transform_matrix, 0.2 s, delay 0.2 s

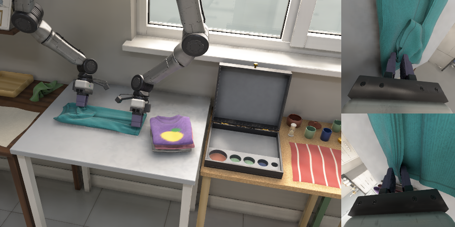R 95 -111 27, -57 1 -82, 82 -3 -57, 17. L 181 166 34, -57 2 -82, -82 3 58, 14. Base. Camera -1073 -414 895, 82 11 -56, 16 -99 4
right matrix: 0.030 0.818 -0.574 0.095 1.000 -0.028 0.012 -0.111 -0.006 -0.574 -0.819 0.027; gripper: 0.017
left matrix: -0.032 -0.818 -0.575 0.181 -0.999 0.029 0.015 0.166 0.004 0.575 -0.818 0.034; gripper: 0.014
base: 0.000 0.000 0.000

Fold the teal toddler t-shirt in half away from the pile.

right matrix: 0.030 0.817 -0.576 0.102 1.000 -0.026 0.015 -0.111 -0.002 -0.576 -0.817 0.034; gripper: 0.024
left matrix: -0.032 -0.816 -0.577 0.188 -0.999 0.029 0.015 0.166 0.004 0.577 -0.817 0.041; gripper: 0.023
